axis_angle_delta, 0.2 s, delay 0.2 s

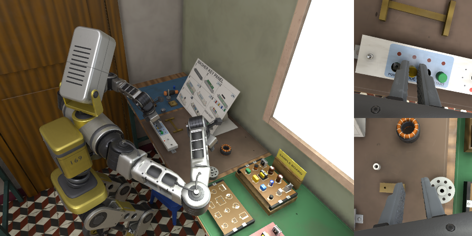R 428 -311 133, 43 0 -90, 0 -100 0, 25. L 407 32 49, 34 -10 -94, -26 -97 1, 13. Base. Camera -186 -773 932, 51 57 -64, 74 -67 0

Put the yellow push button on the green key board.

left position: 0.0 0.0 -0.6; gripper: 1.0
base: 0.0 0.0 0.0
